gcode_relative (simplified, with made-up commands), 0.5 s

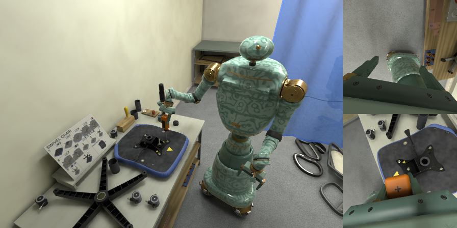R 363 -437 933, 47 6 -88, 6 -100 -3, 42. L 365 196 778, -1 -15 -99, -8 -98 15, 110. Base. Camera 1148 309 1745, -62 -54 -57, -63 78 -5

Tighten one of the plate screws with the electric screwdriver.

T1 G91 G1 X-17.7 Y-10.8 Z-15.9 A-1.6 B1.4 C9.1 S31.6
